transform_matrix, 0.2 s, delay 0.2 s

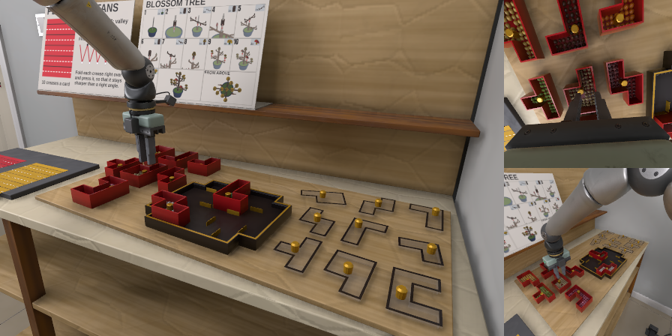R 644 42 74, 0 0 -100, -21 -98 0, 24. Base. Camera -8 -549 346, 86 38 -33, 41 -91 1
matrix: 0.978 -0.210 0.003 0.644 -0.210 -0.978 -0.005 0.042 0.004 0.004 -1.000 0.074; gripper: 0.024
base: 0.000 0.000 0.000

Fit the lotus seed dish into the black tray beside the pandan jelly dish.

matrix: 0.994 -0.106 0.005 0.648 -0.106 -0.994 0.002 0.058 0.004 -0.002 -1.000 0.071
